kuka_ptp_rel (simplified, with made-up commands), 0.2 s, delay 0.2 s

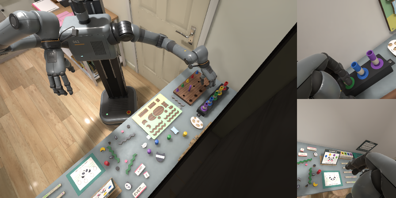R joints 109 52 -58 91 -97 100 -118, 498 2 461, 0 0 -100, 100 0 0, 96, tips 17 -13 122, 29 106 123, 6 107 125, -18 107 121. L joints -25 52 43 103 46 -73 21, 353 710 142, 2 1 -100, -75 -66 -2, 21, tips 16 -28 123, 25 -66 125, 6 -66 124, -13 -40 66. Torso joints 629. Base. Camera 935 311 967, -53 2 -85, 8 100 -3

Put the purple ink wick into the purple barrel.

R: PTP_REL {A1 0.03, A2 -0.15, A3 -0.07, A4 -0.16, A5 -0.05, A6 -0.02, A7 -0.03}
L: PTP_REL {A1 -3.31, A2 -4.49, A3 -0.03, A4 5.57, A5 -0.29, A6 0.89, A7 -1.82}
L: GRIP(21.6)
